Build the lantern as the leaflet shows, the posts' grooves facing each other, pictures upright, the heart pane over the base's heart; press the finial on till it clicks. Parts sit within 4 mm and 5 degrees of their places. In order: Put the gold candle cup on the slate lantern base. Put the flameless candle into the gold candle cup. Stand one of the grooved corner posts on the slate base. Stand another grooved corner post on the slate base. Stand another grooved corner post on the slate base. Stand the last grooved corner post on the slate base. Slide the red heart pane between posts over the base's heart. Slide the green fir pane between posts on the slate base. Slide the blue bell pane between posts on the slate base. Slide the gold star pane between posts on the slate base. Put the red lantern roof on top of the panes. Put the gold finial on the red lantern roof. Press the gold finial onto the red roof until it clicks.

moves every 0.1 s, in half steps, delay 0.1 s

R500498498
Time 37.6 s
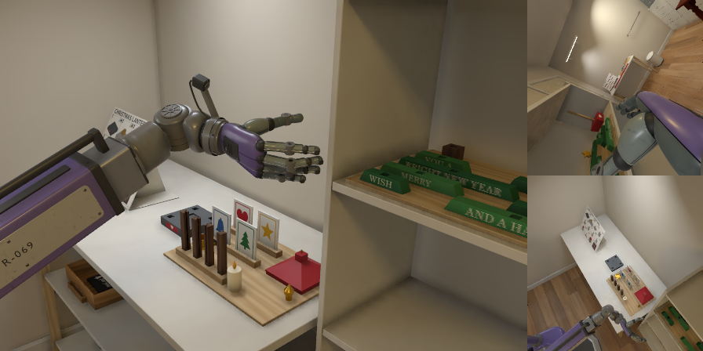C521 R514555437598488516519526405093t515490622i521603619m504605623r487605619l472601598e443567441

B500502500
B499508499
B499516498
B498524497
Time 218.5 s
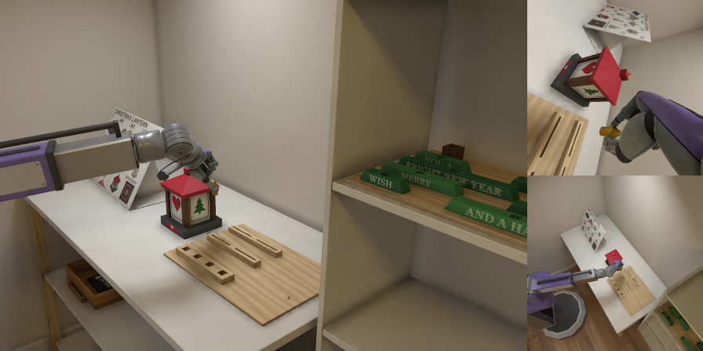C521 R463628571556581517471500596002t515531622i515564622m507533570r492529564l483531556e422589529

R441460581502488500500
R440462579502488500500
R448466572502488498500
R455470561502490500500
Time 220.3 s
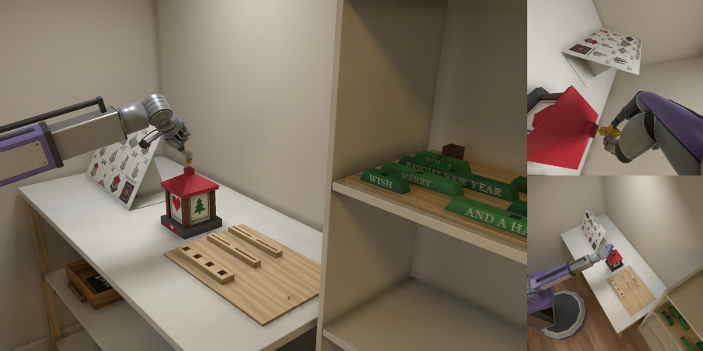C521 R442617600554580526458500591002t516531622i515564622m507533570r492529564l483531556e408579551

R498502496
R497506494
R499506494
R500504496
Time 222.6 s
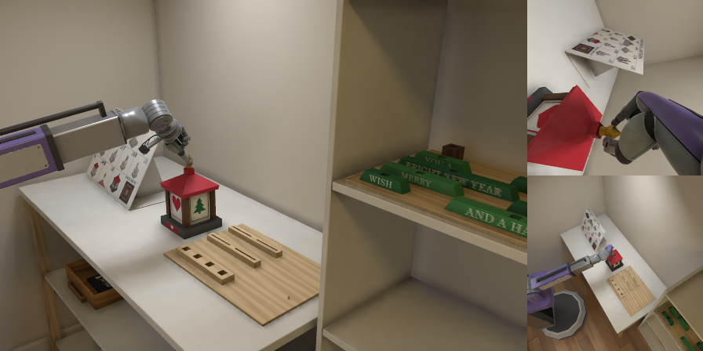C521 R442620600554580526458500591005t516529622i515566623m507533570r493528565l483531557e408582551

Ri500504500
Rt500495500m500500504r500500503l500500502
Ri500502500m500501505r499501506l499500505
Rm499502511l499501510
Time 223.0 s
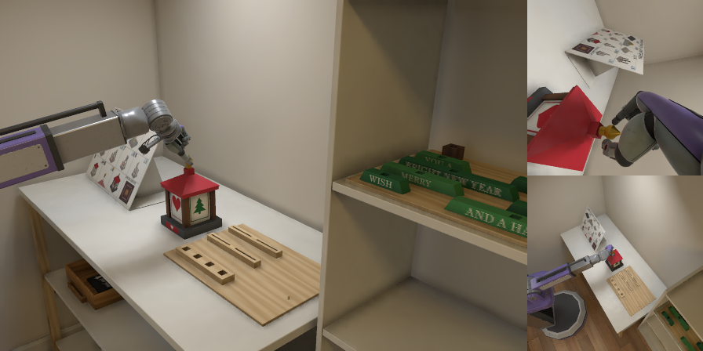C521 R442620600554580526458500591012t516524622i515570623m507533572r493528567l483531558e408582551

Rm499501506r499503506l500500506
Ri500501500r499502505
Rt499500500m500501503r500501503l500501502
Rr500500502l500501502
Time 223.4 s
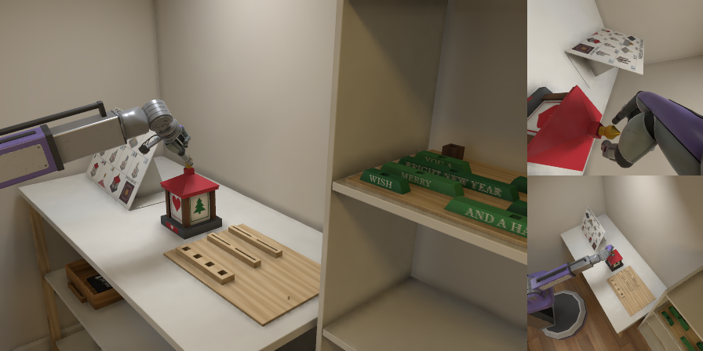C521 R442620600554580526458500591015t515523622i515572623m506534581r491531575l482531566e408582551

Rm500501503r500500502l500501502
Rm500501503r500500503l500501505
R500496496m500501503
R500480496m500501503
R498464498
R498454498m500501502
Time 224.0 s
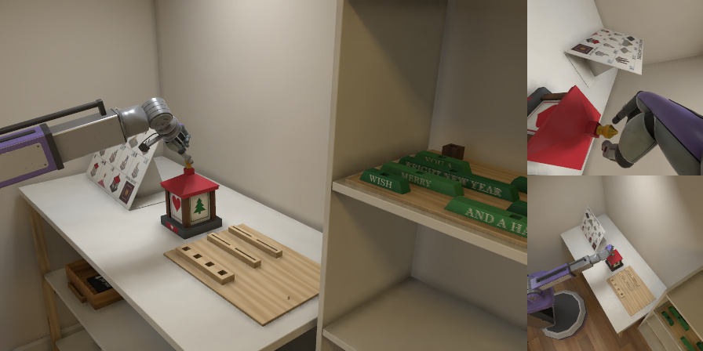C521 R442618600554580526458500591016t515523622i515572623m506536585r491531579l482532570e408581551

R500456498r500500499
R500474498m500500501
R500488498
hold
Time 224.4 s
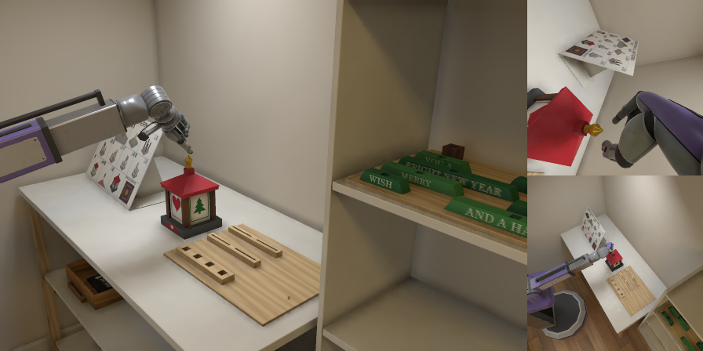C521 R442611600554580526458500591016t515523622i515572623m506536587r491531579l482532570e408575551

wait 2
Rt504502501i500503500m500500501
Rt527514499i500519499m499506513r499503507l500500502
Rt547534488i502546488m496547535r496522529l497506514
Rt546551471i508554477m496586526r492569537l487536531
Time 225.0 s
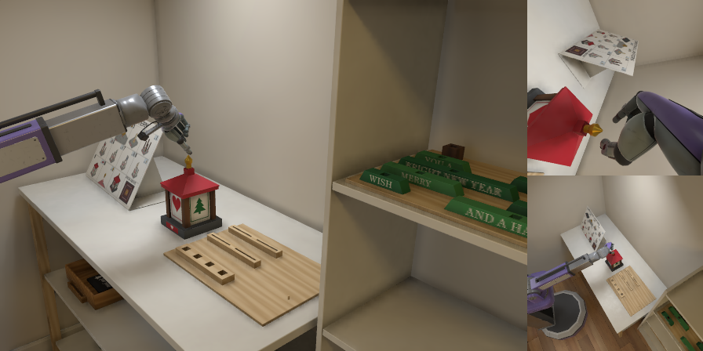C521 R442611600554580526458500591016t524527623i515578623m506537591r491532580l482532571e408574551

Rt520559459i510542475m499594498r493595512l480571519
Rt493550462i508522482m502566476r496582484l480576494
Rt485530478l490546485
Rt494509493i500499501m501508492l499515490
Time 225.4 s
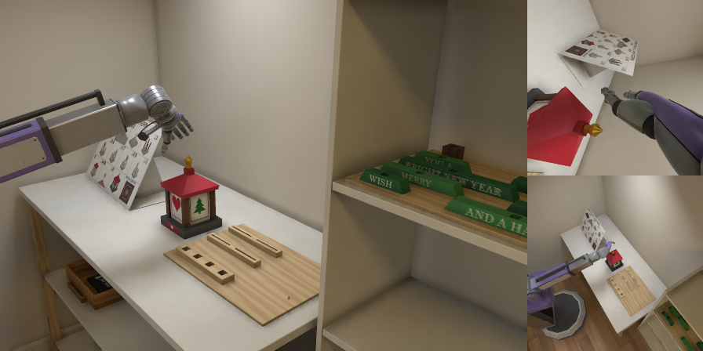C521 R442611600554580526458500591030t567592582i525635598m503638608r483625607l462599597e408574551

Rt497494506i495478517m499484512r500496503l501501499
Rt494479512i491448527m499438523r501460522l502483511
Rt484467511i493427519m501408503r505415511l508449514
Rt472458502i497441506m502417476r507409482l516428494
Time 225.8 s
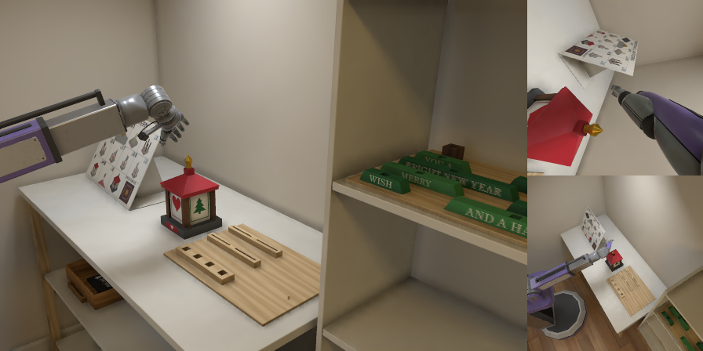C521 R442611600554580526458500591000t553589585i518601620m503604622r483613613l462604595e408574551

Rt472463494i501467498r507438462l515440474
Rt480476494i501489498l515472475
Rt492490496l507493487
Rt496498498m501496493r500498495l503497493
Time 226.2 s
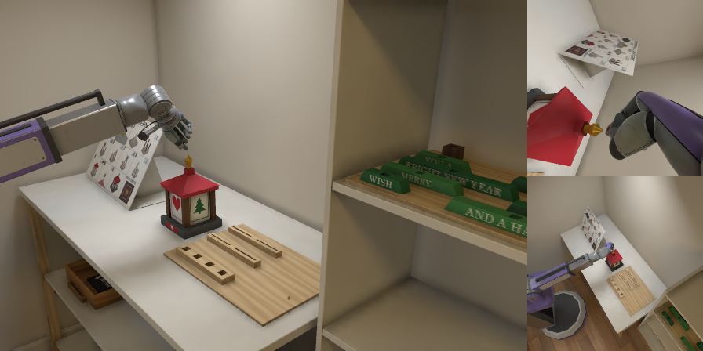C521 R442611600554580526458500591000t525549583i517555621m505540594r491533583l478535578e408574551

R500502498t498498498i500497499r500499497
R502506498t498498499l501499497
R504510498i500497499
R506510497l500500499
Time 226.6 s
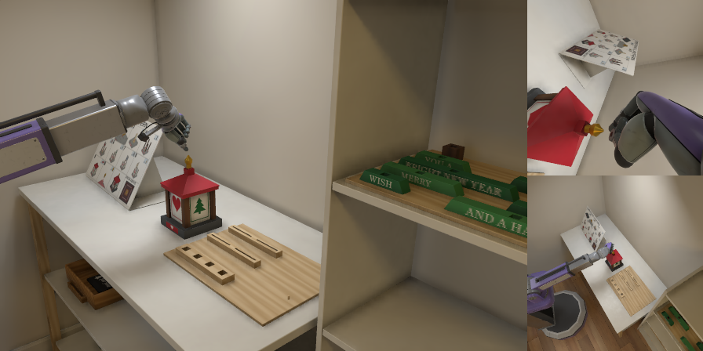C521 R442612600554580526457500591000t522545580i517552620m506537589r491531578l481532572e408575551

R504510498
R502508498i500499500
R500508498
R500508498
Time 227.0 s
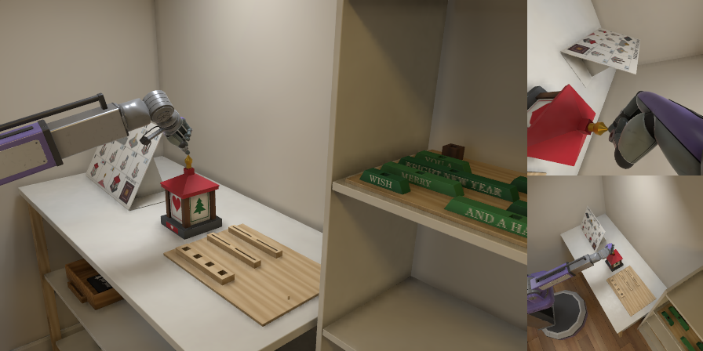C521 R443614600554580526458500591000t521545580i518550619m506537589r491531578l480532571e409577551

R500508498
R500510498
R502512498
R502516498
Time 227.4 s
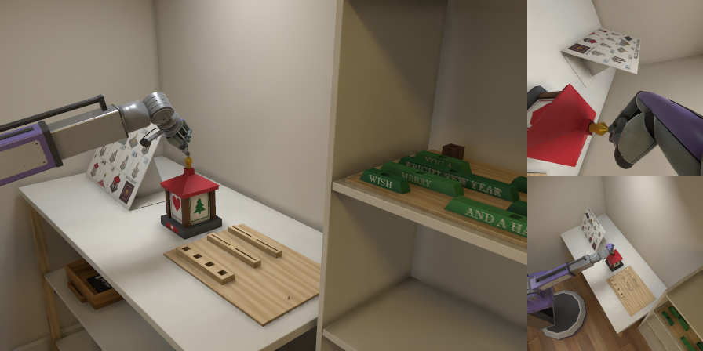C521 R443615600554580526458499591000t521545580i518549619m506537589r491531578l481532571e409578551

R502520498
R504522498
R504524498
Ri500501500
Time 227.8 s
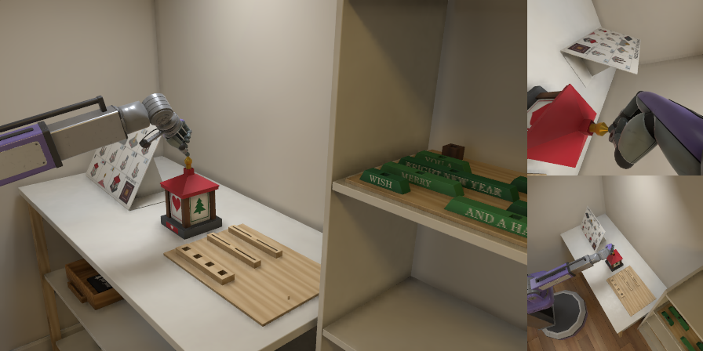C521 R443616600554580527458499591000t521545580i518549619m506537589r491531578l481532571e409579551

hold
hold
R504516498
R504508498
R502502498
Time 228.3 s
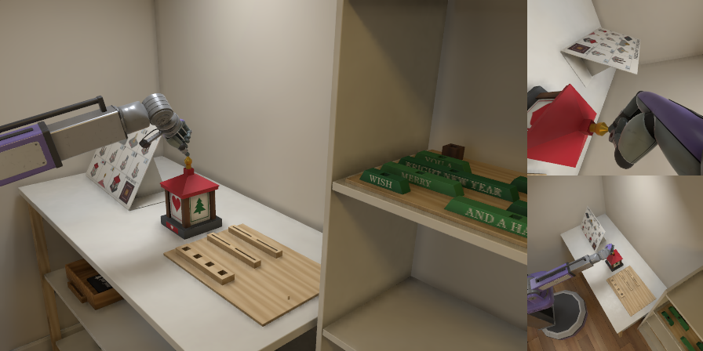C521 R443616600554580526458499591000t521545580i518550619m506537589r491531578l481532571e409579551

R500494498
R496480496
R492470497
R492476497
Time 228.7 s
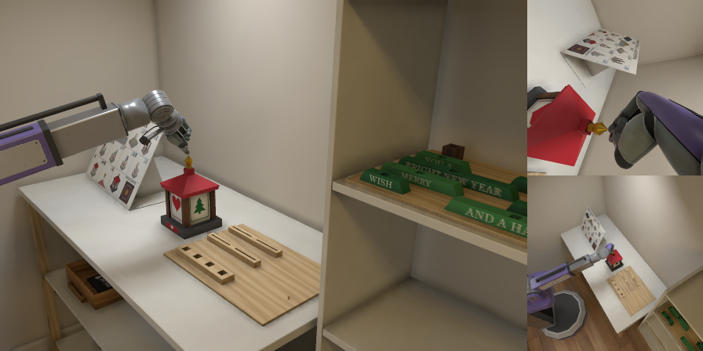C521 R443613600554580526458499591000t521545580i518550619m506537589r491531578l481532571e409577551

R496488498
Ri500499500
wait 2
Rt500500502i500503501
Rt498497516i498514503
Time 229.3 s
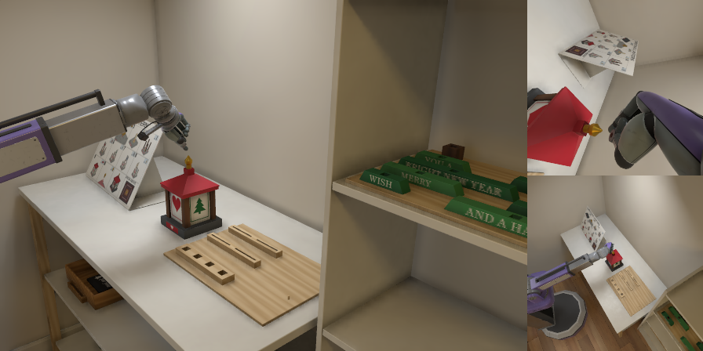C521 R442611600554580526458500591000t521545580i518550619m506537589r491531578l481532571e408574551

Rt496479535i497534503
Rt494458538i498542500l501500500
Rt495450524i500537496m500500499
hold
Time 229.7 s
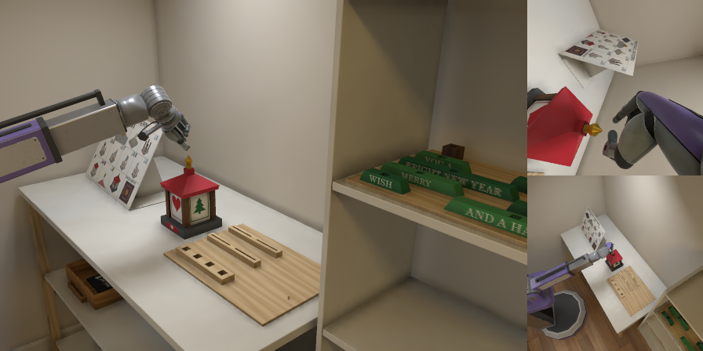C521 R442611600554580526458500591018t517526614i515582623m506536587r491531578l481532571e408574551

Rt499483500l501501500
hold
hold
R500510498t501503500i500497501l501500500
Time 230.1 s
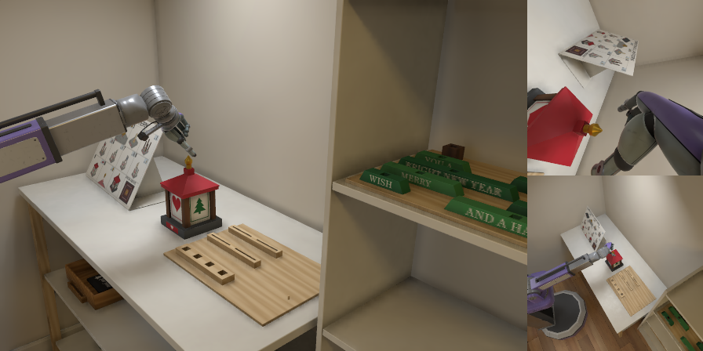C521 R442611600554580526458500591063t515491622i516603619m506536587r491531578l481532571e408575551

R500524498t501507500i500494502
R500528498t500509500i499491503
R498528496t500510499i500490502
R498530496t500510500i500490502
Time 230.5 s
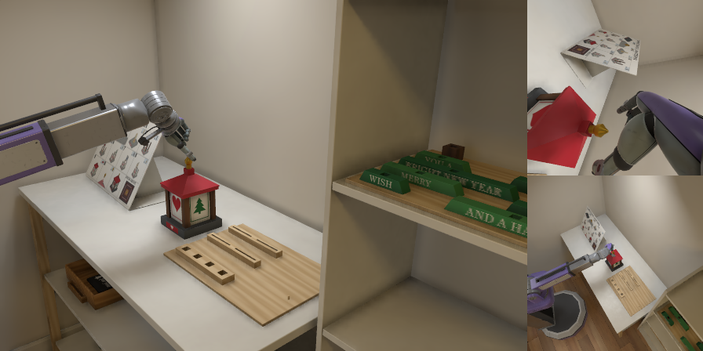C521 R442615600554580526458500591054t515497622i515597621m506536587r491531578l482532570e408578551

R500526498t500511500i500491502
R500516498t500510500i500493501
Rt500508500i500492501
Rt500506500i500491500
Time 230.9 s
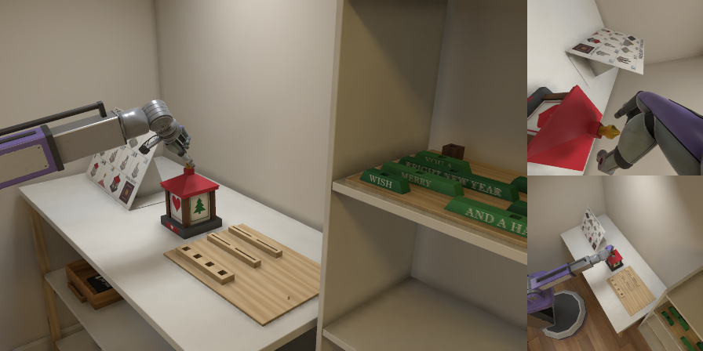C521 R442621600554580526457499591035t515510622i515585623m506536587r491531578l482532570e408583551

Rt500505500i500489500
Rt500505500i500491500
Rt500506500i500496500
Rt500507500i500495500
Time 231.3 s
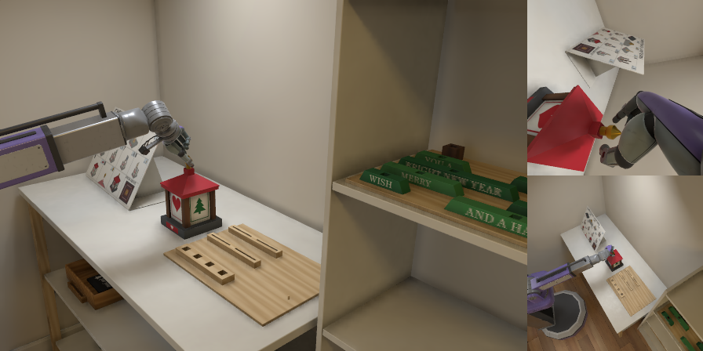C521 R442621600554580526458500591022t515518622i516573623m506536587r491531578l482532570e408583551

Rt500507500
Rt500499499i500495499
Rt501506498i501490498m500499498r500499498l501500498
Rt500503500i499500500m500500501r499500500l501500500
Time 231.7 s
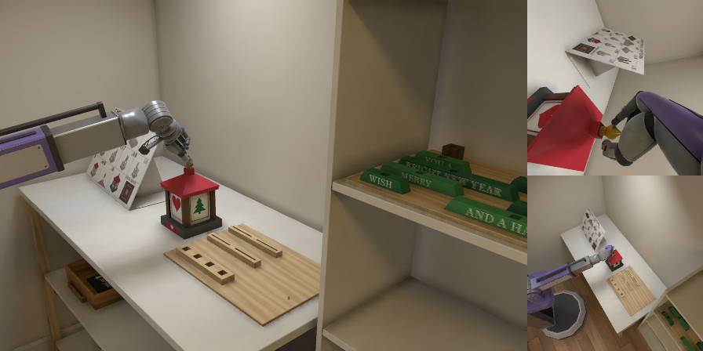C521 R442621600554580526458500591013t515524622i516568623m506536587r491531578l482532570e408583551

Rt500504499i500499500m500500499r500500499
Rt500510497i501491498m500499497r500499497l501500498
Rt501518494i503480495m500498496r500499496l502499496
Rt502517494i503481495m500498496r500499496
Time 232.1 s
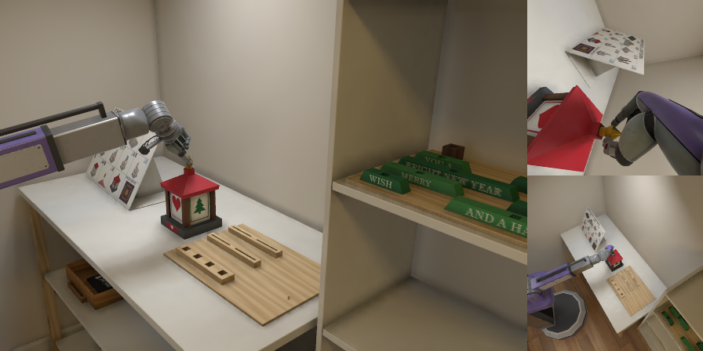C521 R442621600554580526458500591006t516529621i516564622m506536585r491531577l482532569e408583551

Rm500498496r500499496l502499496
Rt502518494i503481495m500499496r500499496l501499496
Rm500499496r500499496l501499496
Rm501499496r500499496l501500496
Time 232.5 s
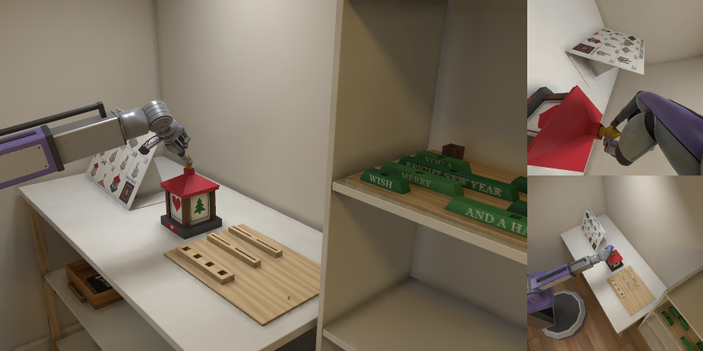C521 R442621600554580526458499591003t516530621i516562622m506533580r492529573l483530563e408583551

Ri503483495m501499496r500499496
Rt502519493m500499496r500499496l500500498
R500494498m500499496r500500496l500500498
R500490498
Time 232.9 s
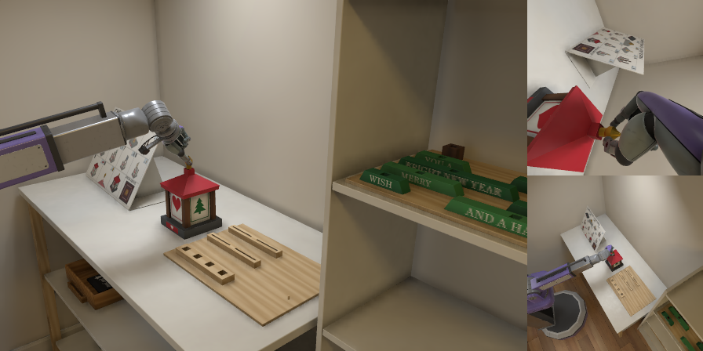C521 R442621600554580526458500591002t516529621i517562622m507532574r492528568l483530559e408583551

R500488498m500500497r500500497l500501499
hold
Rm500501498r500500497
hold
